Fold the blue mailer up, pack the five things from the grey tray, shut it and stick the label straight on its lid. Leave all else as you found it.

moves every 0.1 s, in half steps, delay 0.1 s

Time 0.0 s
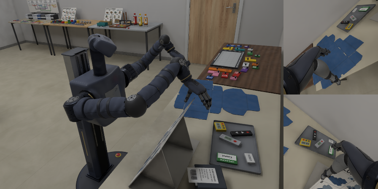C529 R561645484500600500587500451096t515488623i521606624m504606625r487607622l472604602e486617437 L552646595500600500413500549096t515512623i521394624m504394625r487393622l472396602e490653646

hold
R500496500 L500496500
R500486500e500486500 L500486500e500486500
R500474500e500472500 L500474500e498472499
R498462499e500462500 L498462499e498462499
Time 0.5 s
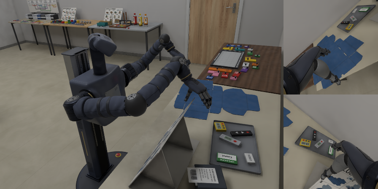C529 R561642484500600500587500451096t515488623i521606624m504606625r487607622l472604602e487613437 L552643595500600500413500549096t515512623i521394624m504394625r487393622l472396602e490650646

R498452499e500456500 L498452499e504456499
R500446500e499452502 L501446498e506452500
R500450500e499454502 L500450500e504452499
R500456500e500458500 L498456499e502458501
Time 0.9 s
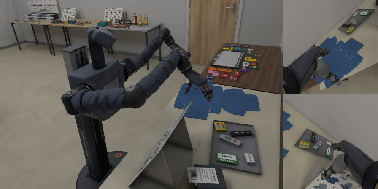C529 R561632484500600500587500451096t515488623i521606624m504606625r487607622l472604602e486606437 L552633595500600500413500549096t515512623i521394624m504394625r487393622l472396602e491642645

R500458500e500458500 L498458499e500460500
R500458500e500458500 L500458500e500458500
R498460499e500458500 L500460500e498458499
R498458499e500458500 L500458500e500458500
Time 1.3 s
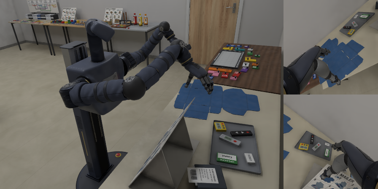C529 R561622484500600500587500451096t515488623i521606624m504606625r487607622l472604602e486594437 L552623595500600500413500549096t515512623i521394624m504394625r487393622l472396602e491631645

R500460500e500460500 L500460500e500460500
R500460500e500460500 L500460500e500460500
R500460500e500460500 L500460500e498460499
R500460500e501458498 L498460499e498458501
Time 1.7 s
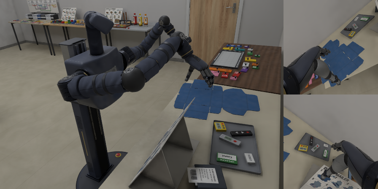C529 R561614484500600500587500451096t515488623i521606624m504606625r487607622l472604602e486587437 L552615595500600500413500549096t515512623i521394624m504394625r487393622l472396602e491624645

R498464499e501460498 L498464499e494460500
R499476498e501470496 L500474500e493468502
R501488498
hold
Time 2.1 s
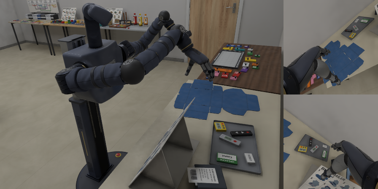C529 R561607483500600500587500451096t515488623i521606624m504606625r487607622l472604602e486579437 L552608595500600500413500549096t515512623i521394624m504394625r487393622l472396602e490615646

hold
hold
hold
hold
B500500497
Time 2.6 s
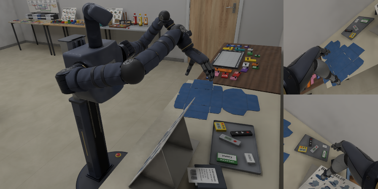C529 R561607484500600500587500451096t515488623i521606624m504606625r487607622l472604602e486579437 L552608595500600500413500549096t515512623i521394624m504394625r487393622l472396602e490615646

R500500500 B500500491
B500500482
L499498498 B500500474
R499500496 L499498496 B500500467
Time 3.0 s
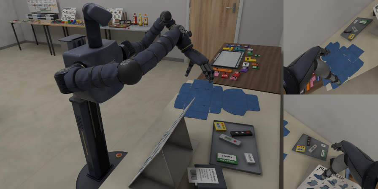C529 R559607477500600500585500447096t515488623i521606624m504606625r487607622l472604602e482579434 L555608589500600500415500553096t515512623i521394624m504394625r487393622l472396602e495615642

B500500461
R499500498 B500500454
B500500447
L499498498 B500500441
